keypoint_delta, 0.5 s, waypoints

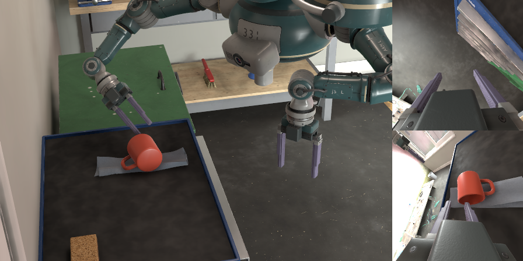R -189 947 1625, 62 56 -55, -75 62 -20, 34. L 220 916 1347, 0 100 0, -83 0 56, 80. Camera 1036, -2 51 86, 100 3 0

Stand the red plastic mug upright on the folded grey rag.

R495514501508492508511490497
